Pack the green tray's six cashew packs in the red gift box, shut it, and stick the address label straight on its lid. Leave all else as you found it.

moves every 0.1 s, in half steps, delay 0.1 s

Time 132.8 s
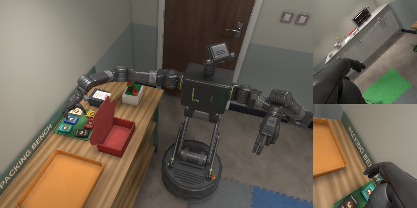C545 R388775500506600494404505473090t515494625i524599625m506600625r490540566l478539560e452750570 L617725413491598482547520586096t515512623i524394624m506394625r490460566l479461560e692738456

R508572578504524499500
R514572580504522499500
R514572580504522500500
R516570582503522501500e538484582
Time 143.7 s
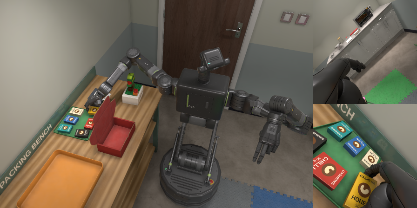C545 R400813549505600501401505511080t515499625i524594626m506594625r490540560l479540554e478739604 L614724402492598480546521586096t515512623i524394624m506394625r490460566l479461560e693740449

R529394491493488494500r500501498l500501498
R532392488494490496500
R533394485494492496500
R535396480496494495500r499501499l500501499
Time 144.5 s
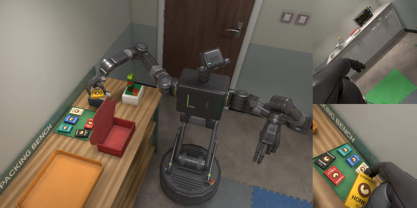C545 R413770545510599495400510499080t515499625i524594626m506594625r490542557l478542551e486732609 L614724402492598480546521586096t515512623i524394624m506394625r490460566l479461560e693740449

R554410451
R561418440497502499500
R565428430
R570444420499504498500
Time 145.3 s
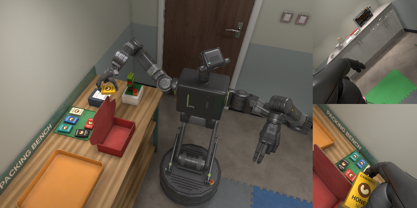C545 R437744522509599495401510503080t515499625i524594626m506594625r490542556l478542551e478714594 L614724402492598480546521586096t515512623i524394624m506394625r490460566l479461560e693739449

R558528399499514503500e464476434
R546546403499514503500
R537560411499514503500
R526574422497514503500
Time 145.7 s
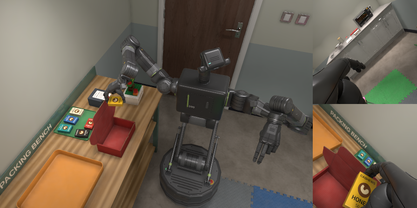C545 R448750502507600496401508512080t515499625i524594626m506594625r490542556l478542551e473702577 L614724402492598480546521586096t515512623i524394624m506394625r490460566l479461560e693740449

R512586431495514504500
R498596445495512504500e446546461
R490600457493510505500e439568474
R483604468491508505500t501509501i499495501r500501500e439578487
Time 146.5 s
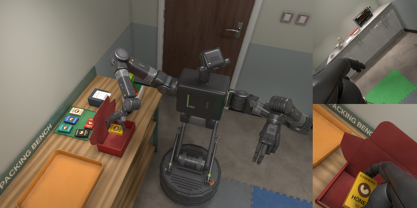C545 R446790485501599489403504525080t516499625i523594626m506594625r490543556l478542551e459708550 L613725402492598480546521586096t515512623i524394624m506394625r490460566l479461560e693740449

R489554494495504504500
R498528494
R504510494
R503500492
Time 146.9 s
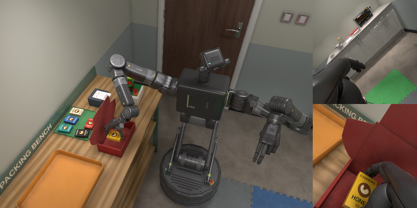C545 R443802484498599486404502528080t516499625i523594626m506594625r490543556l478542551e455715546 L613724402492598480546521586096t515512623i524394624m506394625r490460566l479461560e693740449

hold
R502502493
R500522494498504501500
R496544495495506504500
R492562497493506505500
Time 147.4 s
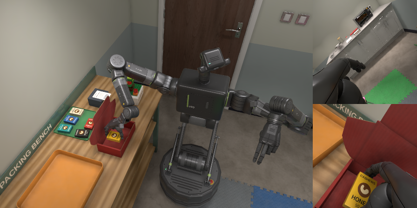C545 R442805484498599485404502529080t516499625i523594626m506594625r490543556l478542551e453717545 L614725402492598480546521586096t515512623i524394624m506394625r490460566l479461560e693740449

R495570498491506505500
R499564498493506505500
R503550497
R504538494
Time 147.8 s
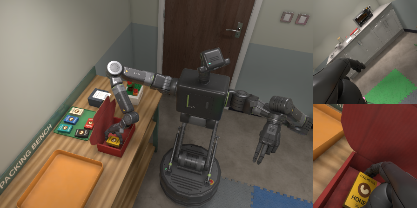C545 R441817485494598480405501531080t516499625i523594626m506594625r490543556l478542551e451724542 L613725402492598480546521586096t515512623i524394624m506394625r490460566l479461560e693740449

R504532494t499507501i500496500m500497500
R502520495t500502500i500499500m500499500
R502510495t500499500i500501500m500501500
Rt500499500i500502500m500501500
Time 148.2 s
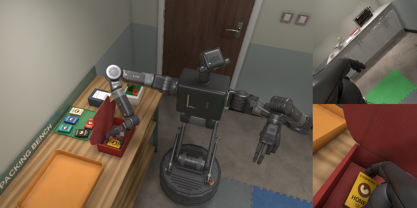C545 R440823485493598480405500532081t515498625i523594626m506594625r490543556l478542551e450727539 L614725402492598480546521586096t515512623i524394624m506394625r490460566l479461560e693740449

Rt500499500i500502500m500502500
Rt500499500i500502500m500502500
Rt500499500
R504502494
Rt500499500i500502500m500504500r500499502l501498502
R504490494t500499500r500498506l500499503
R504468494t500498500i500502500r500499504l501498505
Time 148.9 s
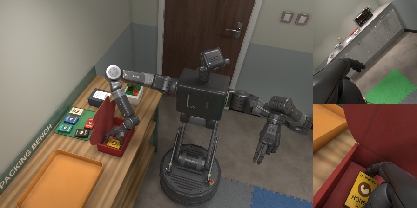C545 R441824485494598480405500532088t515495625i523598626m506598626r490542557l479541552e450727539 L614725402492598480546521586096t515512623i524394624m506394625r490460566l479461560e693740449

R506440487503500501500r500499503l500499503e504488556
R509418477505500502500r500500502e509474546
R509402462505500502500l500500502e513466534
R507398452505500502500r500500502
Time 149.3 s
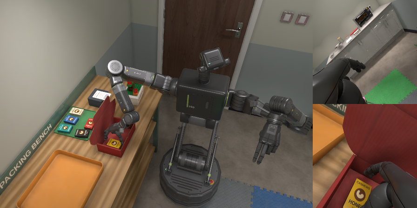C545 R441810483493598482405499531092t515494625i523600626m506600625r490541562l478540556e452721542 L614724402492598480546521586096t515512623i524394624m506394625r490460566l479461560e693740449

R504402443505498502500m500499500r500499504l501499503
R500404438504498500500t500504501i500498500m500497500r500499502
R494406434504500500500t500499500i500501500m500499500r500500502
R486408430504500500500t500504501i500498500m500498500
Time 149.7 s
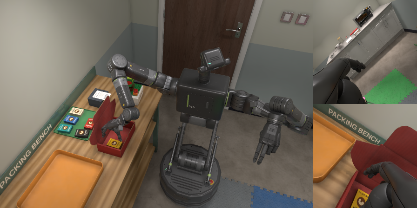C545 R441790472492599486405497530089t515495625i523599626m506599625r490540565l479539559e458709537 L614725402492598480546521586096t515512623i524394624m506394625r490460566l479461560e693739449

R472412433504498499500t499498499i500500499m500501500r500500501
R454420441501498497500t500501500i500499500m500499500
R431432454500498496500t500504501i500498501m500497500r500500498l500501499
R411450470500498494500t500499499i500501500m500501500r499500500l500500501
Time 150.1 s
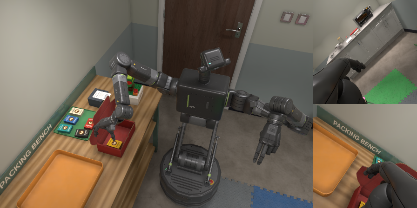C545 R431771458495599488404498529087t515496625i523599626m506597625r490540566l479539559e464701530 L614725402492598480546521586096t515512623i524394624m506394625r490460566l479461560e693739449

R400470489500498494500r500500501l500500501
R395490506500498494500r500500501l500500501
R397506522498498494500
R401518532498496494500
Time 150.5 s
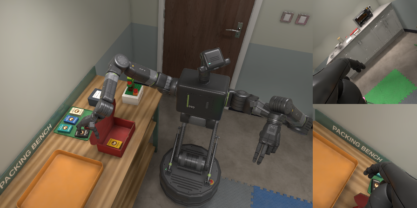C545 R412767458500599489404503527090t515495624i523599625m506599625r490540566l479539560e461704530 L613725402492598480546521586096t515512623i524394624m506394625r490460566l479461560e693739449

R407530542498496494500
R414538550499498496500
R423544557497498497500
R431550561
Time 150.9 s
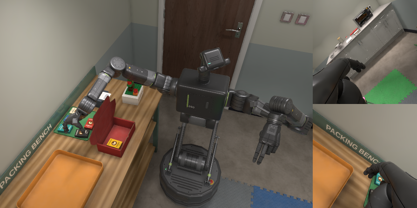C545 R392773467504599487404507525090t515494624i523599625m506599625r490540566l479539560e456712536 L613725402492598480546521586096t515512623i524394624m506394625r490460566l479461560e693739449

R438554567497498499500
R444558571
R448560576
R456562577500498500500
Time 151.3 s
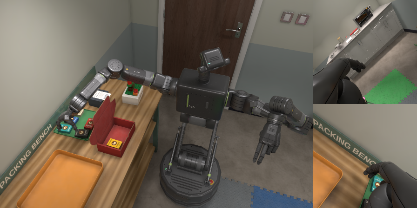C545 R377784481505599486403508524090t515494624i523599625m506599625r490540566l479539560e451722545 L614725402492598480546521586096t515512623i524394624m506394625r490460566l479461560e693739449

R462566579497498499500
R467568581497498499500
R470564584498498501500
R473562592502496506500e491572523
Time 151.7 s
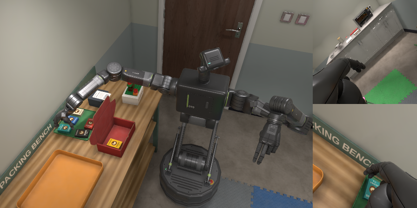C545 R365797497504599484403508522090t515494624i523599625m506599625r490540566l479539560e449734554 L614724402492598480546521586096t515512623i524394624m506394625r490460566l479461560e693739449

R477568597505494509500e494574524
R482566593504494511500e500558517
R490558581508492514500
R504546561510490515500
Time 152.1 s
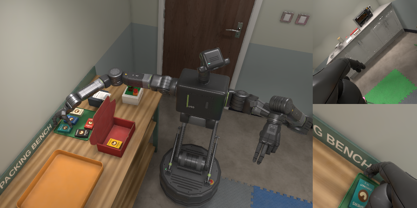C545 R356811512501598482402504520090t515494624i523599625m506599625r490540566l479539560e449750562 L614724402492598480546521586096t515512623i524394624m506394625r490460566l479461560e693740449

R518528540509492514500
hold
R529498525
R528494523514494508500
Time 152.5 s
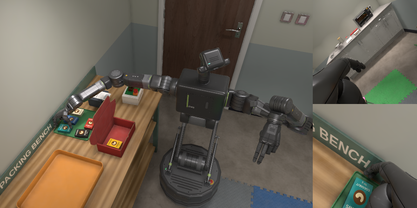C545 R354817515497598481402501518090t515494624i523599625m506599625r490540566l479539560e450756565 L614724402492598480546521586096t515512623i524394624m506394625r490460566l479461560e693740449

hold
hold
R538510520511494506500
R543524518509494507500
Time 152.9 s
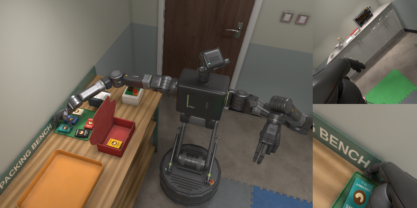C545 R354817515497598481402500518090t515494624i523599625m506599625r490540566l479539560e450756565 L614724402492598480546521586096t515512623i524394624m506394625r490460566l479461560e693740449

R538532522511492506500
R530526523
R528512522
hold
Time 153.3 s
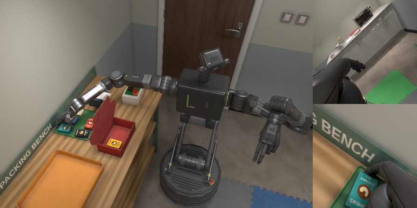C545 R355824515496598480402500517090t515494624i523599625m506599625r490540566l479539560e450757566 L614724402492598480546521586096t515512623i524394624m506394625r490460566l479461560e693740449

R531496525
hold
Rt500504500i500497500m500497500
R533494524t500507500i500495500m500494500
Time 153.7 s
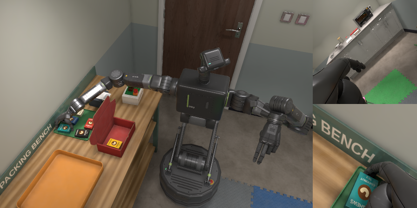C545 R355824515496598479402500518089t515495624i523599625m506599625r490540566l479539560e450756565 L614724402492598480546521586096t515512623i524394624m506394625r490460566l479461560e693740448

R533490524
Rt500506500i500495500m500494501
Rt500503500i500499500m500499500
Rt500508501i500498500m500498500r500500499l500500499
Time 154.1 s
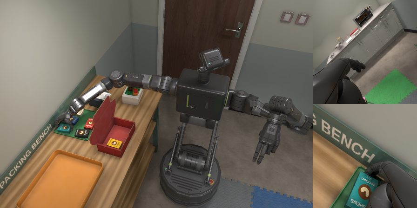C545 R355824515496598480402500517081t515499624i523595625m506595625r490540566l479539560e450757566 L613724402492598480546521586096t515512623i524394624m506394625r490460566l479461560e693740449

Rt500512501i500496501m500495500r500500497l500500497
Rt500515501i500494501m500493500l501500497
R532492522t500513501i500493501r500500497
Rt501513501i500492501m500492500r500500497l501501497
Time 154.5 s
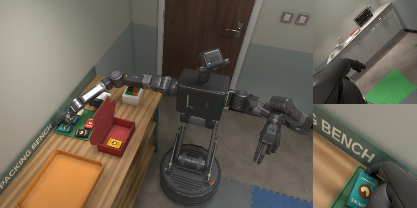C545 R355824515496598480402500517079t515501624i524595625m506595625r490540563l479539557e450757566 L614724402492598480546521586096t515512623i524394624m506394625r490460566l479461560e693740449

hold
Rm500493500r500500497
Rr500500497l500500498
R531480520510496505500
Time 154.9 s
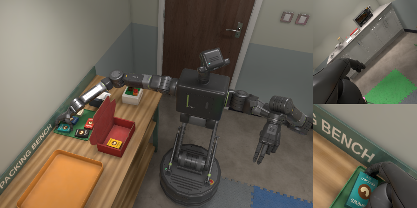C545 R355824515496598480402500517079t515501624i524594626m506595625r490540560l479540554e450757566 L614724402492598480546521586096t515512623i524394624m506394625r490460566l479461560e693740449

R532462516510496503500r500501497l500500498
R530432489506494504500
R538446494510498498500
R547450484513500495500r499501499l500501499
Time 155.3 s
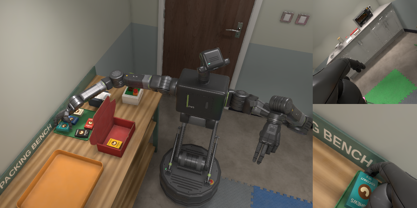C545 R356815512497597477402501518079t515501624i524594626m506595625r490541557l479540552e451758567 L614724402492598480546521586096t515512623i524394624m506394625r490460566l479461560e693740449

R547350375485494510500e485384433
R546224296465480531500e495318414
R564300347477484519500r500502499l500501499e507334424
R591494457504502477500e510418443
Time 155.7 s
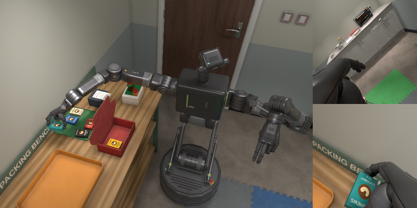C545 R361778484490593464401494512079t515501625i524594626m506595625r490542556l478541551e449738558 L613724402492598480546521586096t515512623i524394624m506394625r490460566l479461560e693740449

R577600533530516465500e499476447
R555568539535516478500e500486449
R556494485
R571448434
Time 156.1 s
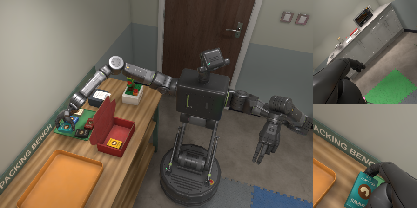C545 R373789488503598480403507522079t515501625i524594626m506595625r490543556l478542551e453720551 L613724402492598480546521586096t515512623i524394624m506394625r490460566l479461560e693740448

R577432415501498497500
R579440421
R577448428501500497500
R582452434502502499500
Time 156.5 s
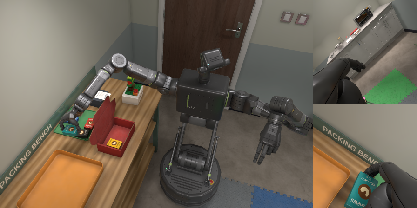C545 R387776472503598481403507522079t516501625i524594626m506595625r490543556l478542551e457710542 L614725402492598480546521586096t515512623i524394624m506394625r490460566l479461560e693740449

R588454439
R597460446503500501500
R604468454503500503500
R611480466503500503500e499500498
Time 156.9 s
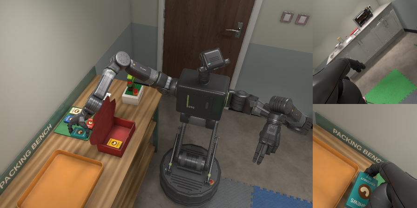C545 R405767460502598483403506523079t516501625i524594626m506595625r490543556l478542551e463701534 L613725402492598480546521586096t515512623i524394624m506394625r490460566l479461560e693740448

R614496478501500504500e485516512
R613514493501500504500e477526524
R609532510501502504500e478524528
R594548526501502504500
